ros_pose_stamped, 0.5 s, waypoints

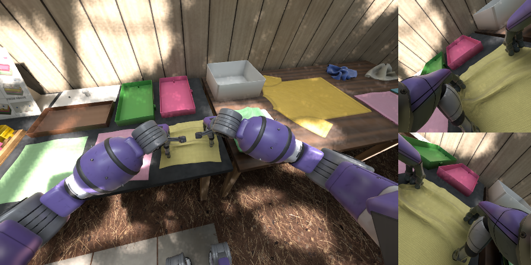R 507 -131 15, 1 0 -100, 100 -1 1, 74, tips 15 4 125, 21 93 125, 4 92 125, -12 93 121. L 507 50 13, 3 0 -100, -100 0 -3, 89, tips 15 11 122, 21 -92 125, 4 -93 125, -13 -93 122. Base. Camera 168 -16 482, 61 -13 -78, -21 -98 0
right_pose: {position: {x: 0.5069, y: -0.1308, z: 0.0151}, orientation: {x: 0.710, y: 0.704, z: 0.004, w: 0.006}}
right_gripper: {position: 0.0737}
right_thumb: {thumb_x: 0.0146, thumb_y: 0.0036, thumb_z: 0.1246}
right_index: {index_x: 0.0210, index_y: 0.0925, index_z: 0.1253}
right_middle: {middle_x: 0.0038, middle_y: 0.0920, middle_z: 0.1249}
right_ring: {ring_x: -0.0123, ring_y: 0.0927, ring_z: 0.1214}
left_pose: {position: {x: 0.5074, y: 0.0498, z: 0.0134}, orientation: {x: -0.706, y: 0.708, z: -0.010, w: 0.009}}
left_gripper: {position: 0.0886}
left_thumb: {thumb_x: 0.0155, thumb_y: 0.0110, thumb_z: 0.1221}
left_index: {index_x: 0.0213, index_y: -0.0923, index_z: 0.1252}
left_middle: {middle_x: 0.0039, middle_y: -0.0930, middle_z: 0.1245}
left_ring: {ring_x: -0.0128, ring_y: -0.0930, ring_z: 0.1217}
base: {forward: 0.0000, left: 0.0000, turn_left: 0.000}

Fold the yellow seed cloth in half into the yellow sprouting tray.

right_pose: {position: {x: 0.5047, y: -0.1305, z: 0.0106}, orientation: {x: 0.710, y: 0.704, z: 0.004, w: 0.007}}
right_gripper: {position: 0.0833}
right_thumb: {thumb_x: 0.0167, thumb_y: -0.0064, thumb_z: 0.1236}
right_index: {index_x: 0.0211, index_y: 0.0926, index_z: 0.1249}
right_middle: {middle_x: 0.0038, middle_y: 0.0919, middle_z: 0.1249}
right_ring: {ring_x: -0.0123, ring_y: 0.0929, ring_z: 0.1214}
left_pose: {position: {x: 0.5064, y: 0.0500, z: 0.0095}, orientation: {x: -0.706, y: 0.708, z: -0.008, w: 0.008}}
left_gripper: {position: 0.0085}
left_thumb: {thumb_x: 0.0175, thumb_y: -0.0453, thumb_z: 0.1169}
left_index: {index_x: 0.0206, index_y: -0.0630, index_z: 0.1231}
left_middle: {middle_x: 0.0038, middle_y: -0.0755, middle_z: 0.1234}
left_ring: {ring_x: -0.0127, ring_y: -0.0826, ring_z: 0.1217}
